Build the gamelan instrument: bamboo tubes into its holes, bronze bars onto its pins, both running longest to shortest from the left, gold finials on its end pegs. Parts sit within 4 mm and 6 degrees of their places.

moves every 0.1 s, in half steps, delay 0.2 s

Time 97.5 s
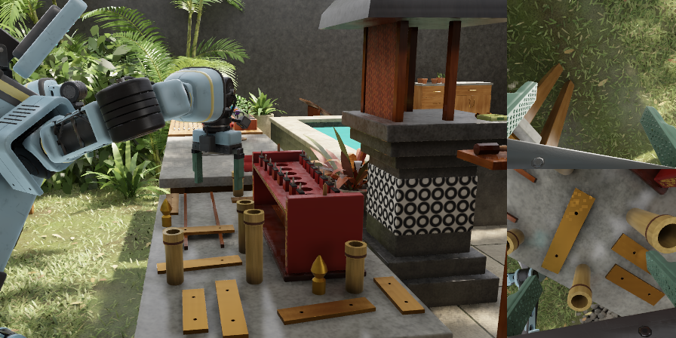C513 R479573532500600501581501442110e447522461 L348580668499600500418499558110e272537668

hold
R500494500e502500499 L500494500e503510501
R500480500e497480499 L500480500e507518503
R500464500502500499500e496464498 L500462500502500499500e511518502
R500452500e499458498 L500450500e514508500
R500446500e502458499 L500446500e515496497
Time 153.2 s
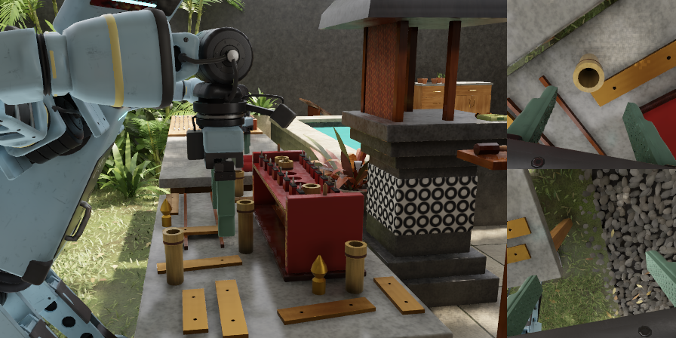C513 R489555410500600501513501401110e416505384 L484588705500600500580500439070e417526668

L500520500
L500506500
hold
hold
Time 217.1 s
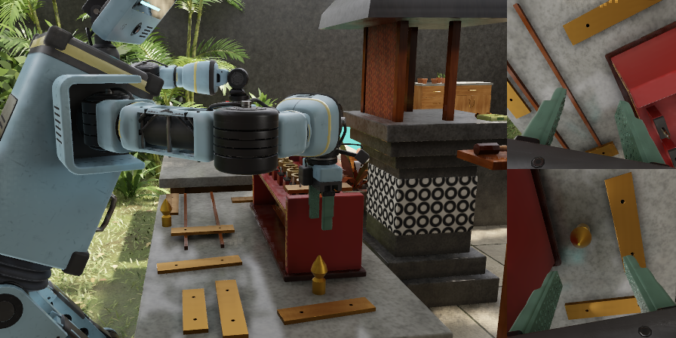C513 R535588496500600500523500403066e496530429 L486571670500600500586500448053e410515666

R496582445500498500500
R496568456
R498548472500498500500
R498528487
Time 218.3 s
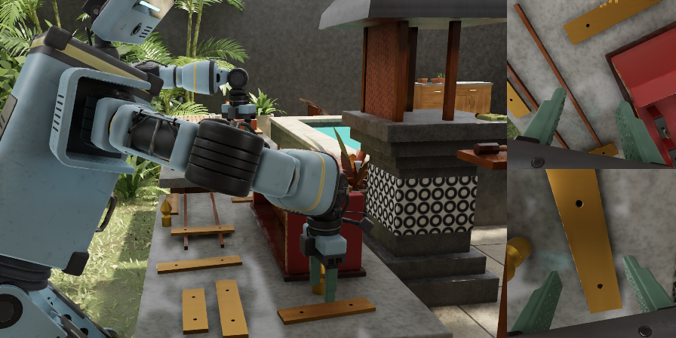C513 R535616479500600500526500403066e490535423 L486571670500600500586500448053e410515666

R503530501
R502514499
hold
hold
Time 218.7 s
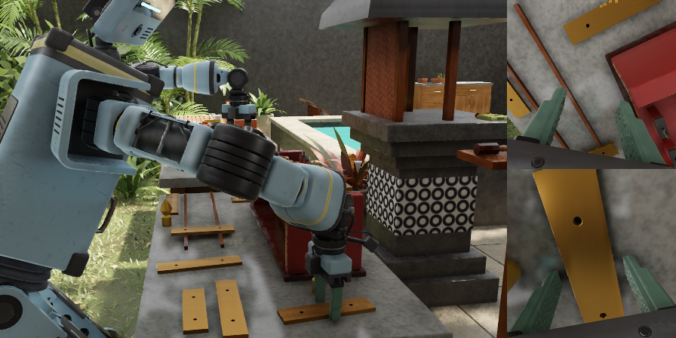C513 R538626480500600500526500403066e493538426 L486571670500600500586500448053e410515666

R500500500500498500460
R500500500500498500460
R500500500500500500460
R498500501500500500460
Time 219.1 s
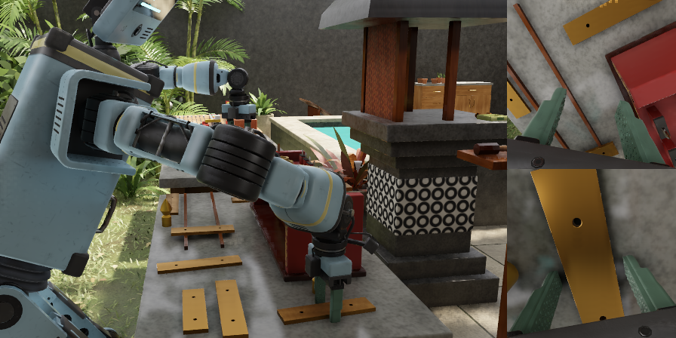C513 R538627480500600500527500404066e493538426 L486571670500600500586500448053e410515666

R498500501500500500490
R498500501500500500490
R498498501500500500490
R498484501
R499464503
R504432512
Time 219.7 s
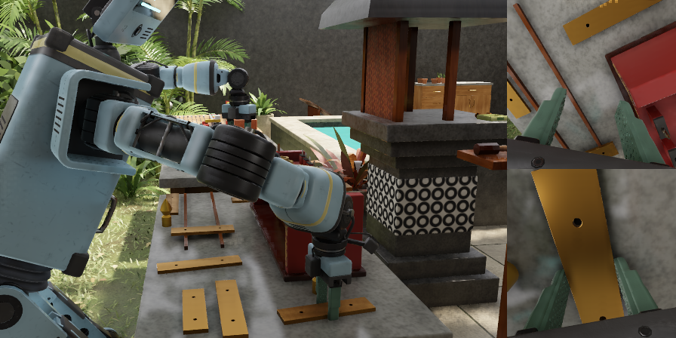C513 R537627480500600500527500404048e493538426 L487571670500600500586500448053e410515666

R501408523
R499396537500502500500
R497398546
R498400553500502500500
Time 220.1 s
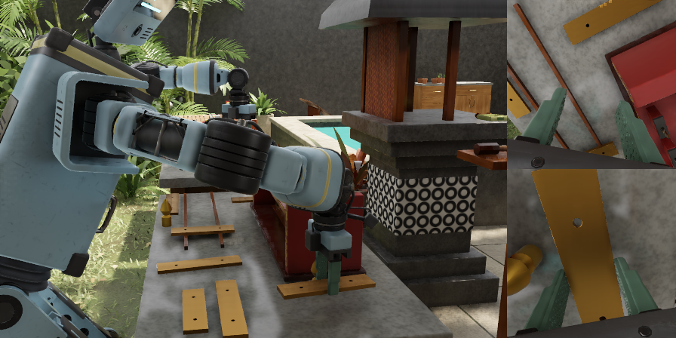C513 R537612483500600500527500404048e492536425 L487571670500600500586500448053e410515666

R497400556e521476524
R497400556e525472529
R499402554501502497500e527472535
R498408557e529474538
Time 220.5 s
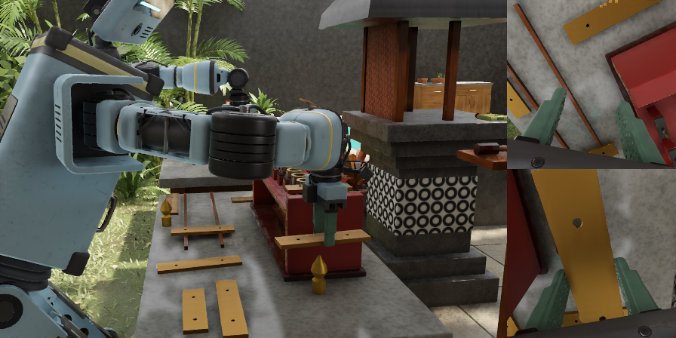C513 R537591495500600500525500403048e495531428 L487570670500600500586500448053e410515666

R497408563500502500500e532470546
R496418571e537470560
R498426584502502499500e537470567
R495448595500504500500e536476577
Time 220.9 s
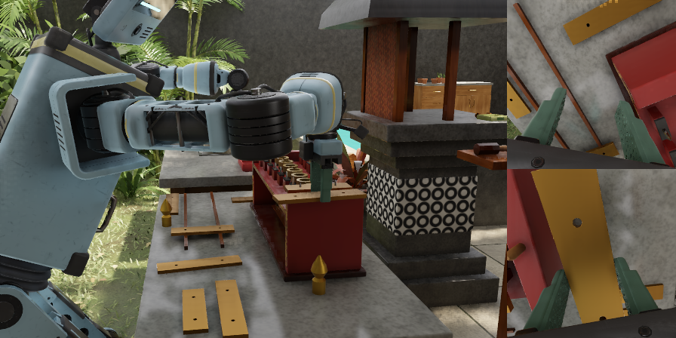C513 R536571508500600500523500403048e501526437 L486571670500600500586500448053e410515666

R496466603500504500500e535476590
R496478607502504499500
R495492608500504500500
R495496608500504500500
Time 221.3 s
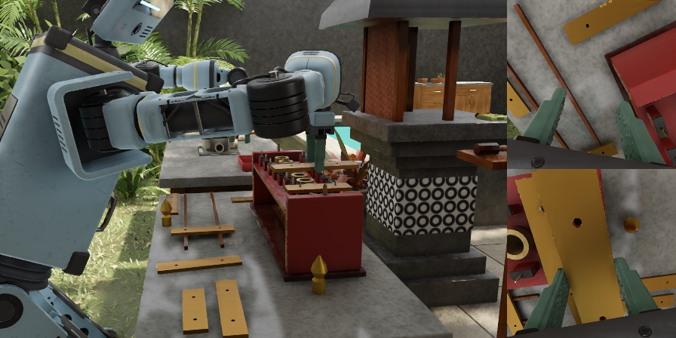C513 R535561530500600500521500402048e510519454 L487570670500600500586500448053e410515666

R495496608
R495496608502502499500e506488603
R496496610502504499500e498488606
R496496610500504500500e489492607
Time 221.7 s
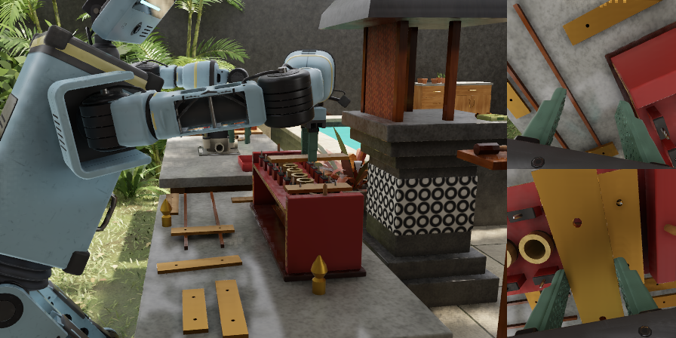C513 R534561553500600500518500402048e514518476 L487571670500600500586500448053e410515666

R495498608500504500500e482500607
R495510598e477508601
R496520583502502499500e476506585
R499524552502502499500
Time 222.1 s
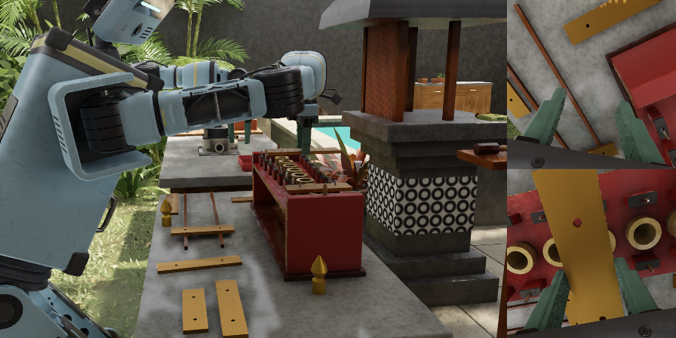C513 R533561575500600500515500401048e512517501 L487571670500600500586500448053e410515666

R501526519
R503518501
hold
hold
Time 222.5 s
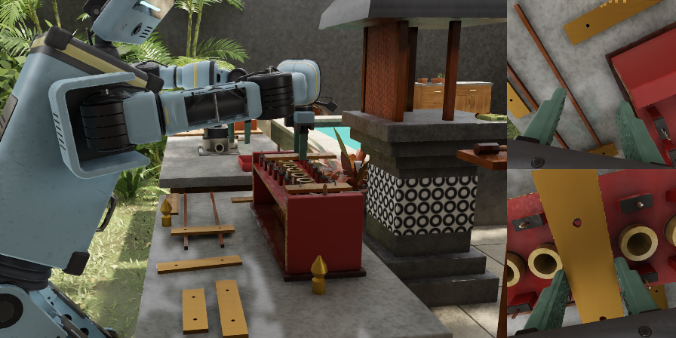C513 R532567587500600500514500401048e509519513 L486571670500600500586500448053e410515666

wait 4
R499494498
hold
hold
hold
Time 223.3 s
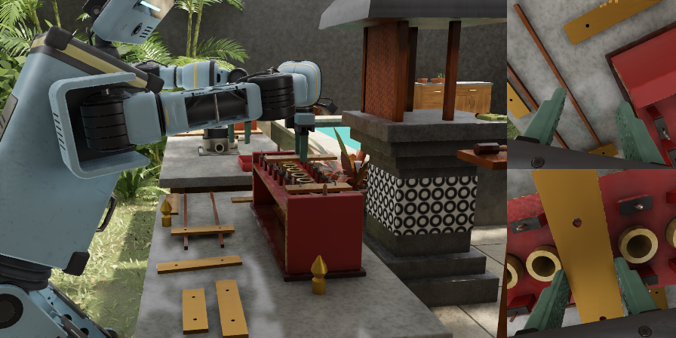C513 R533568587500600500514500401048e509520513 L487571670500600500586500448053e410515666

R498506501
R498518504499500498500
R499520503
R498516501
R499514498
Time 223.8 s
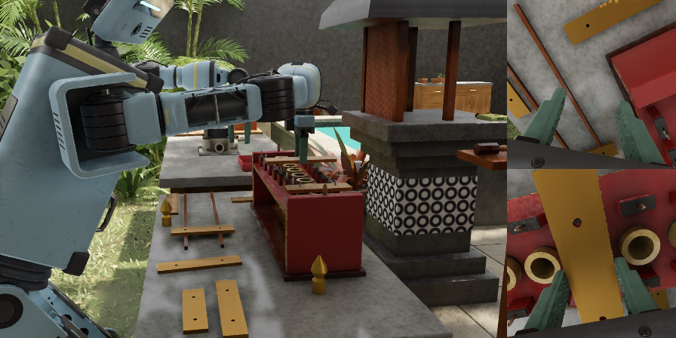C513 R533569587500600500514500401048e509521513 L487571670500600500586500448053e410515666

R499516498
R500516500
R500514500
R500506500
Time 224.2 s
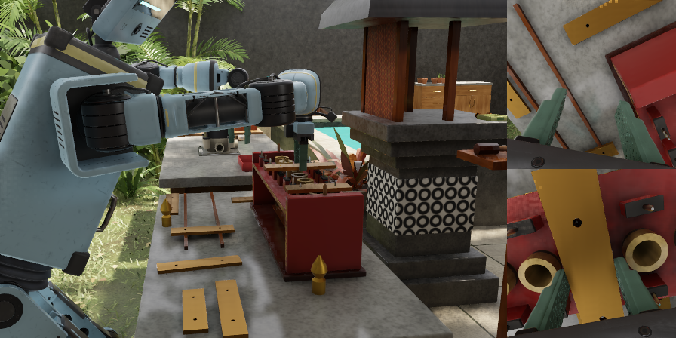C513 R533575587501600500514499401048e509524513 L487571670500600500586500448053e410515666

hold
hold
R499500498500500500510
R499500498500500500506
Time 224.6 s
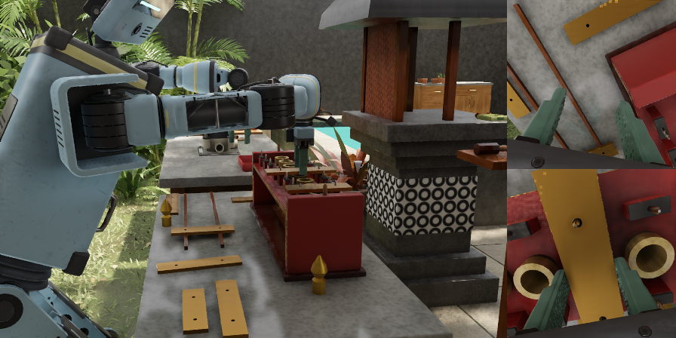C513 R533577587501600500514500401048e509525513 L487571670500600500586500448053e410515666

hold
R500502500
R500494500 L496500501
R500480500 L491498501500498500500
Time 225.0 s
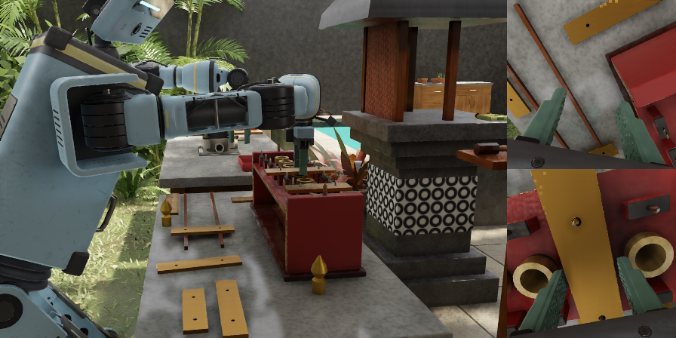C513 R533577587501600500514500401054e509525513 L486571670500600500586500448053e410515666

R497472492 L477506506500492500500
R491472480 L456520511500486500500
R483476458e515480448 L437538514500480500500
R474478431 L425548518500476500500
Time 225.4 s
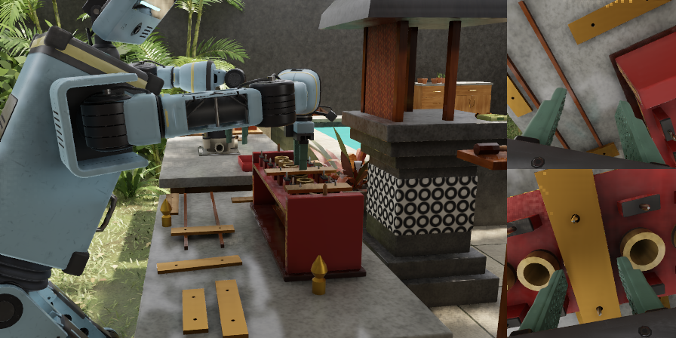C513 R532573586501600500514500401054e509523512 L483572671500600500588500452053e407515667

R467482411 L419554517500474500505
R463482404 L417556516498474501500
R462482402 L416558519498474501500
R462482402e502490401 L417558521500474500500e420518511
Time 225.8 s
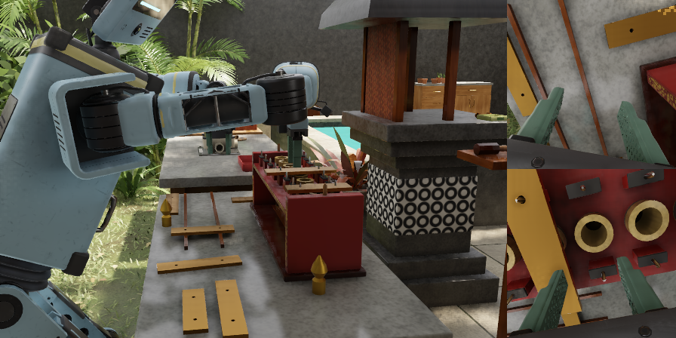C513 R526569570501600500514500401054e514520496 L466583674500600500595500469058e392519673

R462484402e495492401 L418558518500476500500
R463484401e489494403 L418556518500476500500
R463484401e483494405 L416558519500474500500
R463482401 L418556518500474500500
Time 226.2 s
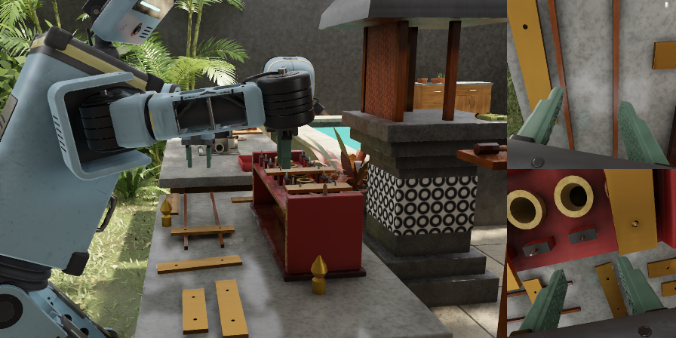C513 R518565549501600500514500401054e514519474 L448596678500600500599500487058e375524676

R463484401 L422556517498476501500
R462484402 L429552517500478500500
R463484404 L443548513500482500500
R466484405 L464536508500488500500
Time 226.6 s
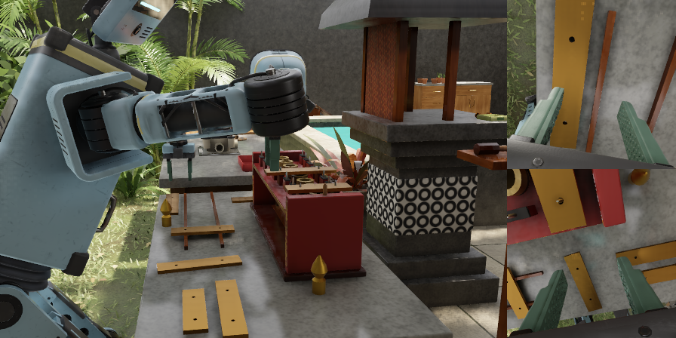C513 R511562530501600500514500401054e509518453 L432607682500600500600500504058e359529676

R471486416 L483522504
R476492434
R483500458
R491510480
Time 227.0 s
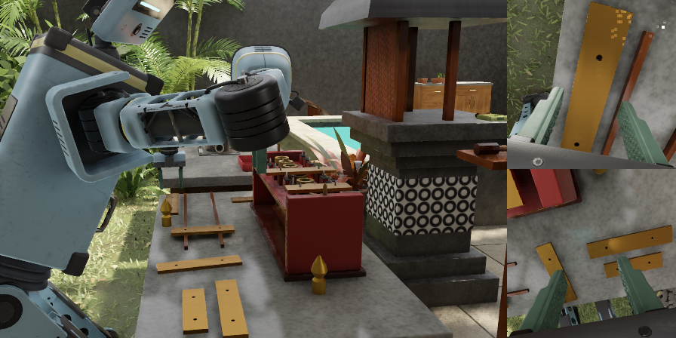C513 R503558508501600501514501401054e499520434 L423615684500600500599500514058e352532674

R498512494
hold
hold
hold
